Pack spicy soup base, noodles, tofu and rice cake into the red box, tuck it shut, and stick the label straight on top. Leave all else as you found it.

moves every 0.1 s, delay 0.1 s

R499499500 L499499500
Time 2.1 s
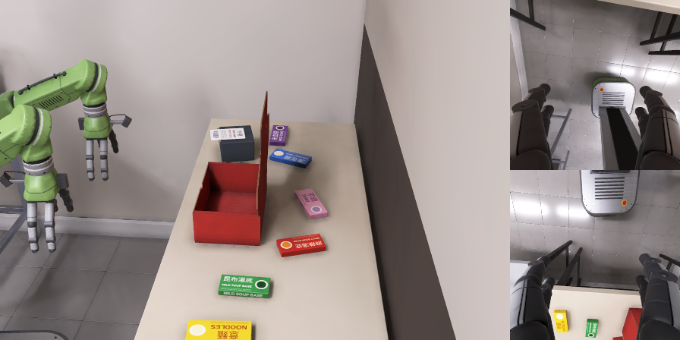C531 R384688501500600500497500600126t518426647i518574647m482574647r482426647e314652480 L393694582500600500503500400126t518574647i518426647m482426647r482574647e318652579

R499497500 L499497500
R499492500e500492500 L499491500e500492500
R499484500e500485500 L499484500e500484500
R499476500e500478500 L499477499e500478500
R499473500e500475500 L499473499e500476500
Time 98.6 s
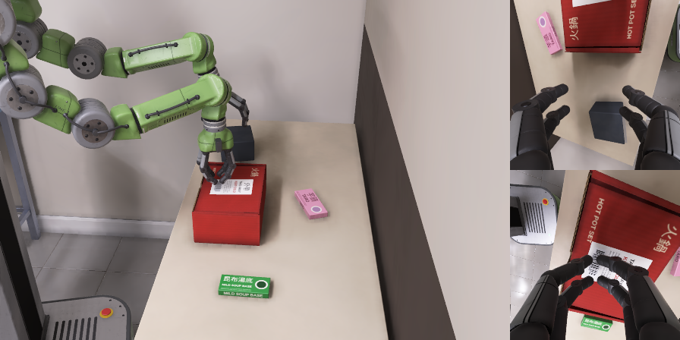C531 R472699573500600500597500526009t518487647i518512646m482513647r482488646e402643541 L479685622534594497406534508080t518548647i518452647m482452647r482548647e380633621

R498471489t500483500i500518500m500518500r500482500
R498469478t500482500i500519500m500519500r500481500
R498472465t500482500i500519500m500519500r500480500
R497478454t500483500i500518500m500518499r500482500
R497482446t500489500
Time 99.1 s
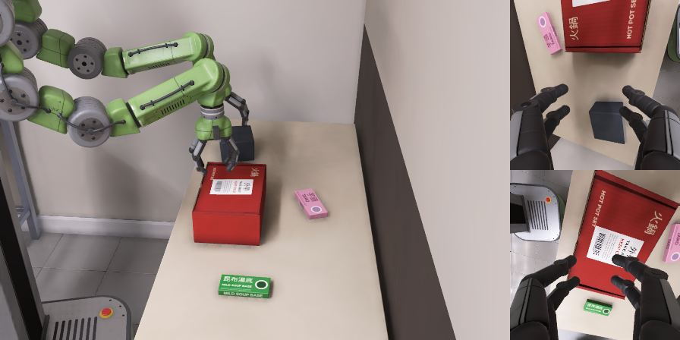C531 R472685562501600500597499526062t518460647i518539647m482539647r482461647e400641535 L479685622534594497406534508080t518548647i518452647m482452647r482548647e380633621

R496485442
R497485441m500503500
R497486445
R497487449
R497490459e499488488 Le501501500
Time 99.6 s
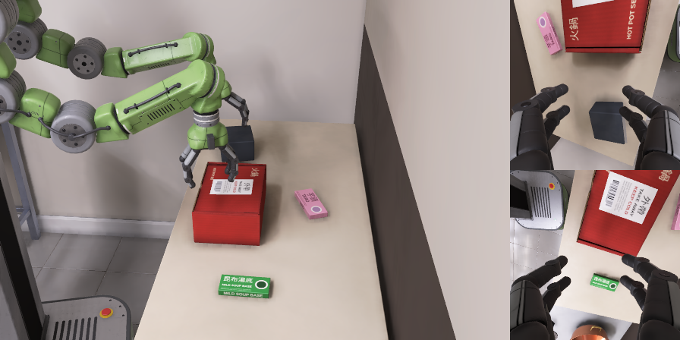C531 R470677533501600501597499526079t518452647i518548646m482548646r482453647e396638525 L479685622534594497406534508080t518548647i518452647m482452647r482548647e380633621

R497493472
R498496484
hold
hold
hold
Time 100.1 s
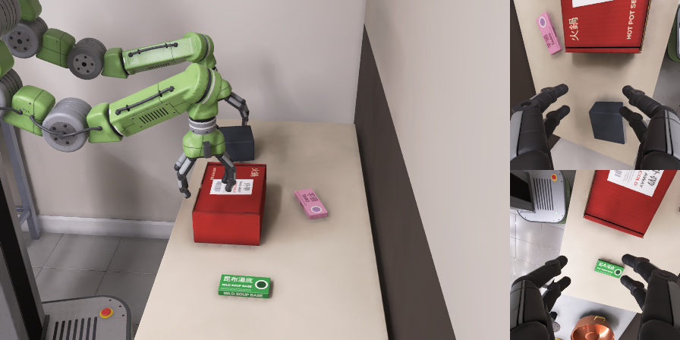C531 R470675522500600500597500526079t518452647i518548646m482548646r482453647e396635523 L479685622534594497406534508080t518548647i518452647m482452647r482548647e380633621

hold
hold
hold
hold
hold
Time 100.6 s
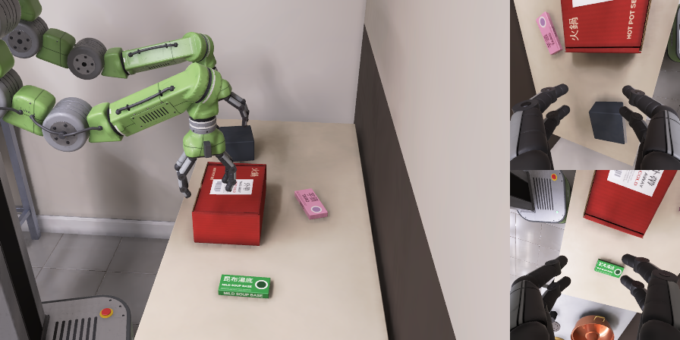C531 R470675522500600500597500526079t518452647i518548646m482548646r482453647e396635523 L479685622534594497406534508080t518548647i518452647m482452647r482548647e380633621

hold
hold
hold
hold
hold
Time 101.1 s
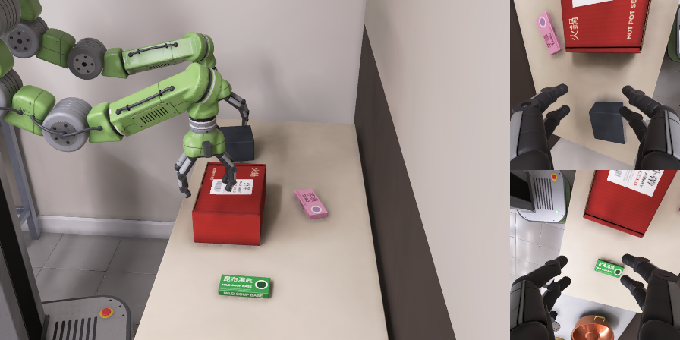C531 R470675522500600500597500526079t518452647i518548646m482548646r482453647e396635523 L479685622534594497406534508080t518548647i518452647m482452647r482548647e380633621

done
